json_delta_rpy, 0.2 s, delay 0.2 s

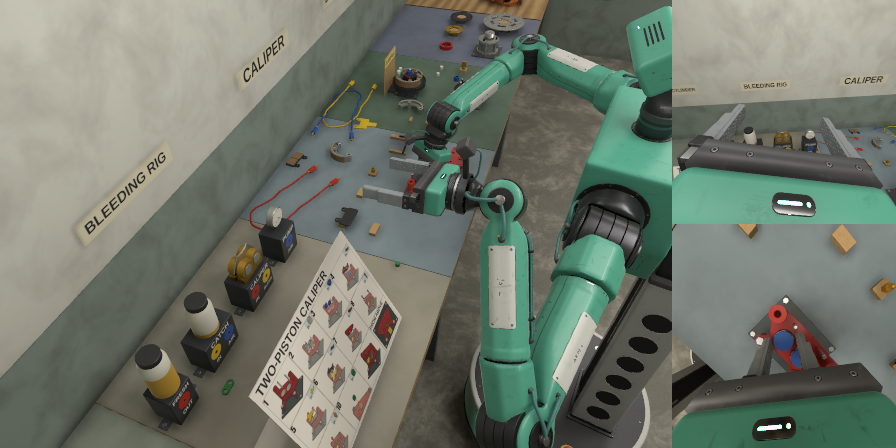R 565 -56 69, 13 26 -96, 89 -45 0, 35. L 444 438 499, 99 9 -7, 7 -97 -22, 110. Base. Camera 123 1072 1099, 40 -58 -71, -86 -51 -6

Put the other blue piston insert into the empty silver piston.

{"right": {"position": {"x": 2.9, "y": 5.1, "z": 3.1}}}
